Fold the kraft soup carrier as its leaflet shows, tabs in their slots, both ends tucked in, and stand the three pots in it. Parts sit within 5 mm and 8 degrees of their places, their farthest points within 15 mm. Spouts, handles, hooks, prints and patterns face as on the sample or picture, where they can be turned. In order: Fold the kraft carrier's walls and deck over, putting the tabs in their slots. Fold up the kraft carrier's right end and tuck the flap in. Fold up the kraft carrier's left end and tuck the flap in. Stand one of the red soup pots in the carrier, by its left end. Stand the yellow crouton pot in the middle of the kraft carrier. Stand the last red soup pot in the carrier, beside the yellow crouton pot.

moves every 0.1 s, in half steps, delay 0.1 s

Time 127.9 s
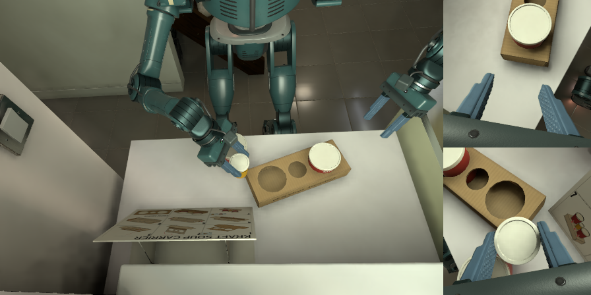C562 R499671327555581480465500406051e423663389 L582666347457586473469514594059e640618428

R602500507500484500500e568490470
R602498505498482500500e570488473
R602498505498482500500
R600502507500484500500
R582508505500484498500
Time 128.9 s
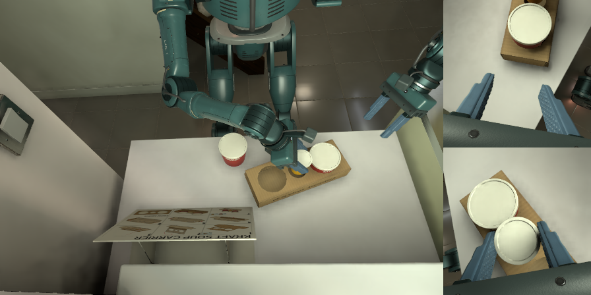C562 R537674330558581494490500401051e452657379 L582666347457586473469514594059e640618428

hold
R500522500
R500544502
R500556502
R500552500
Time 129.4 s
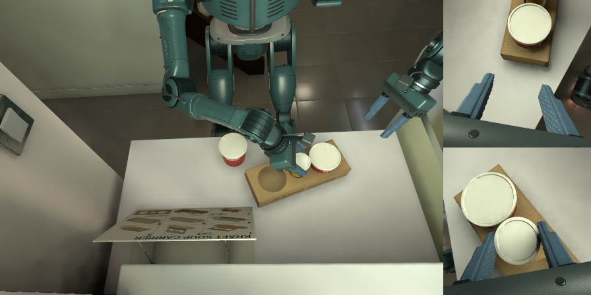C562 R537680330558581494489500401051e451659381 L582666347457586473469514594059e640618428

R498544500e503520516
R498534500500500500514
R500516500
R500508500
R500508502
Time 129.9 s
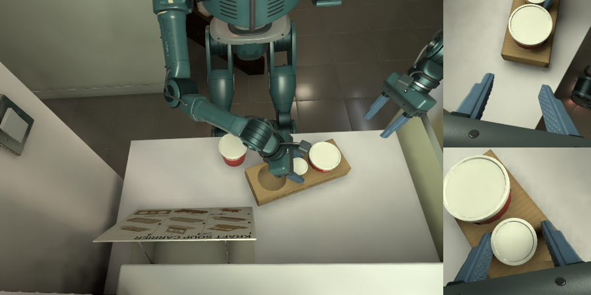C562 R537687330559581494489500401064e452663383 L582666347457586473469514594059e640618428

hold
hold
R492482503
R484456505500500500540
R470432506498502500540
R455434513500504498540
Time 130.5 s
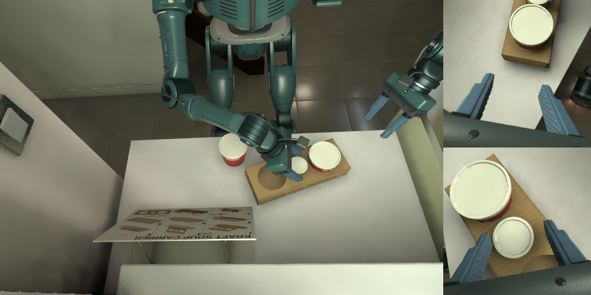C562 R535682330559581494489500401072e450662383 L582666347457586473469514594059e640618428

R436456524500510496533
R422482535498516494500e427536537
R411494540497518492500e418544553
R409498542499518492500e418538559
R409500542499518492500
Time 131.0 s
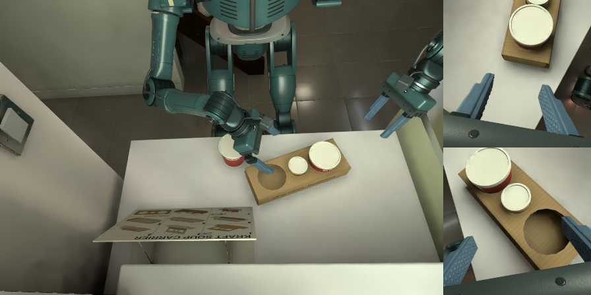C562 R515673338561577484477499403110e434667389 L582666347457586473469514594059e640618428

R411502540499520492500
R411502540499520492500
R411500540499518492500
R420500535499516492500e437508576
R436500530498512494500
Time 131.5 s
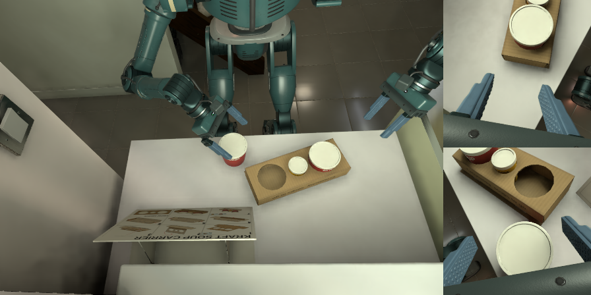C562 R491673348563572472460500408110e412672407 L582666347457586473469514594059e640618428

R463502518
R488502505500502500500
hold
hold
R509516493
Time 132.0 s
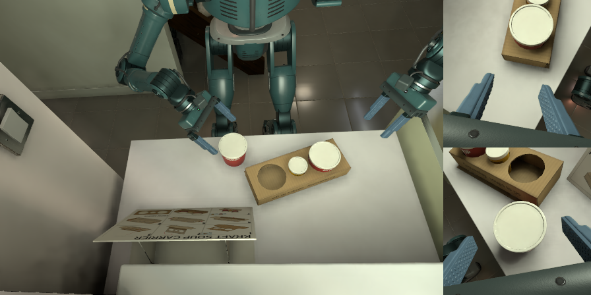C562 R484674351563571469456500410110e405673417 L582666347457586473469514594059e640618428

R519534485
R525542484
R525540486
R525538488
R521534489
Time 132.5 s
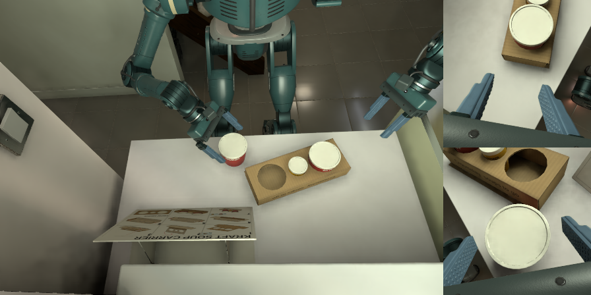C562 R489682348563571469456500410110e409675416 L582666347457586473469514594059e640618428

R512520495
R504508498
hold
R500500500500500500470
hold
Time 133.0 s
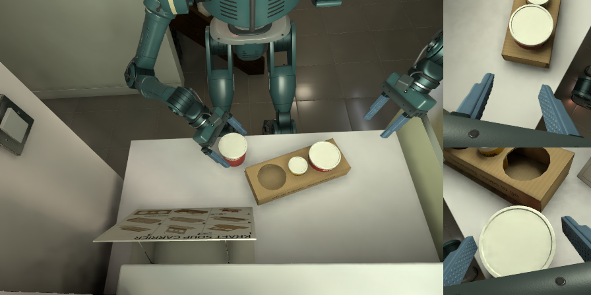C562 R492686347563571469456500410110e411677416 L582666347457586473469514594059e640618428

hold
hold
hold
hold
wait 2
R498468498
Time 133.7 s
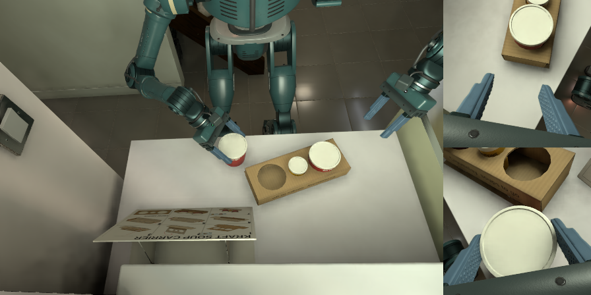C562 R492686347563571469456500410085e411677416 L582666347457586473469514594059e640618428

R502436496
R515414487498496500500
R534418476500490498500
R555444456500480498500e555476419
R574476441500472500500
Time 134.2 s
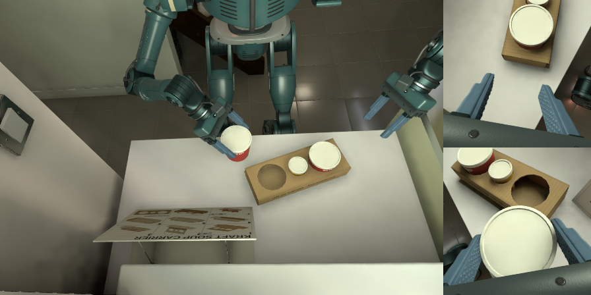C562 R496670343565571472460500408085e414672405 L582666347457586473469514594059e640618428

R583494433500468500500
R582498435498468500500
R568506444498474498500
R551514457498480498500
R528512478500488500500
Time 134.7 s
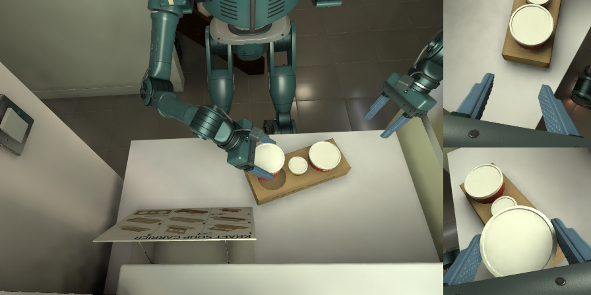C562 R517669327570571491487500401085e433664386 L582666346457586473469514594059e640618428

R509504493
hold
hold
hold
R500522500
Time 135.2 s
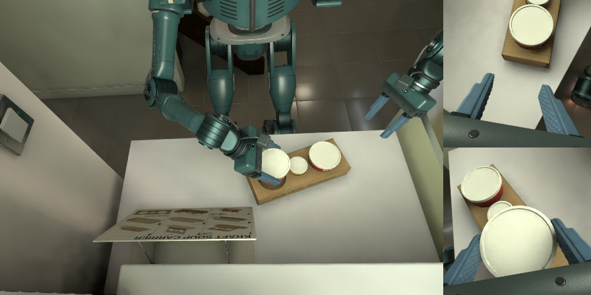C562 R519670326570571494490500400085e437662384 L582666346457586473469514594059e640618428

R502544500
R500556500
R500552500e505522518
R498544502
R500532502500500500514
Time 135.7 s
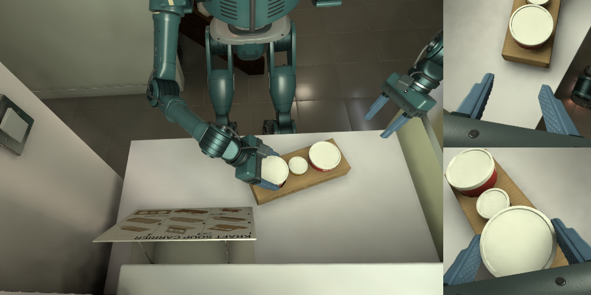C562 R519682326570571494490500400085e437666387 L582666346457586473469514594059e640618428

R500518500
hold
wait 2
R498500500
hold
hold
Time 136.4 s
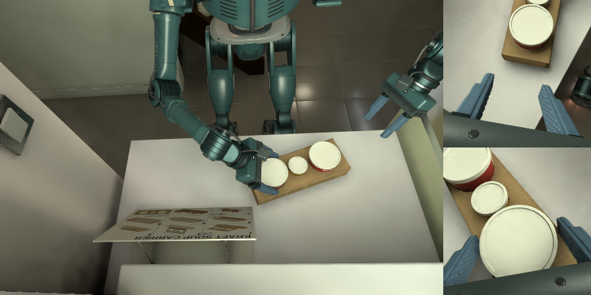C562 R519686326570571493490500400099e438667388 L582666347457586473469514594059e640618428

hold
R490476501
R480452503
R470434502
R462430503
R446430504
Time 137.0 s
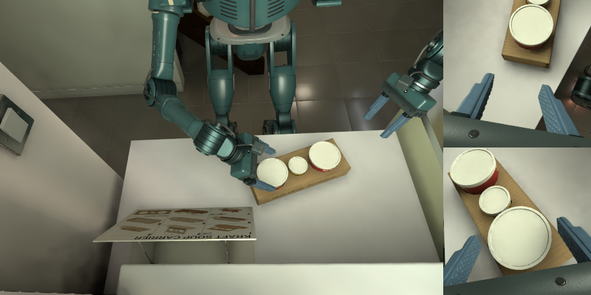C562 R515677326570571493490500400099e434665387 L582666347457586473469514594059e640618428

R435434508e462484499
R435446508
R447458507
R470476502
R490492501
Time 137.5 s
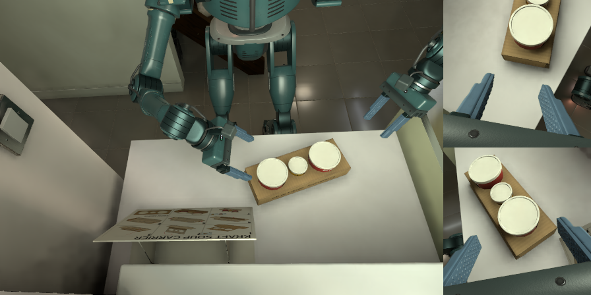C562 R500662328570571493490500400099e425660386 L582666347457586473469514594059e640618428

hold
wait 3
R502502500
hold
hold
hold
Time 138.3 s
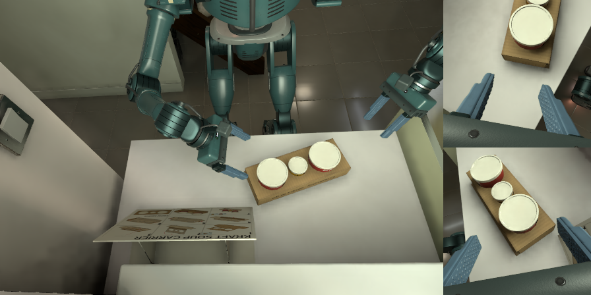C562 R499661328570571493490500400099e424660386 L582666347457586473469514594059e640618428

hold
hold
hold
hold
hold
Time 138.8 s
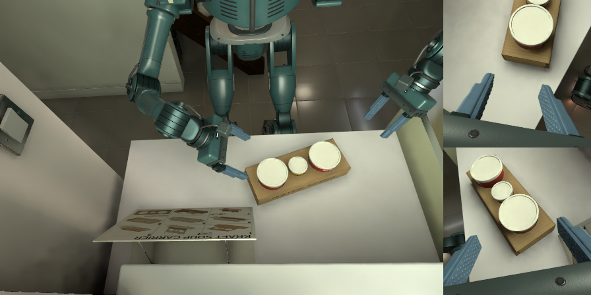C562 R499661328570571493490500400099e424660386 L582666347457586473469514594059e640618428

hold
hold
hold
hold
hold
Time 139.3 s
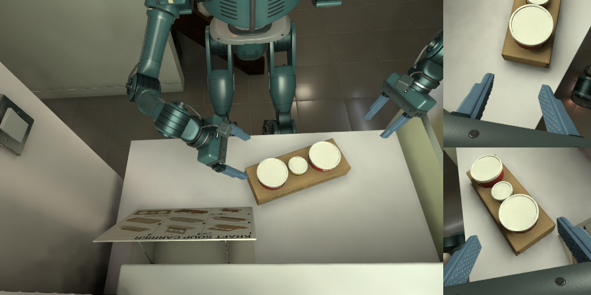C562 R499661328570571493490500400099e424660386 L582666347457586473469514594059e640618428

done
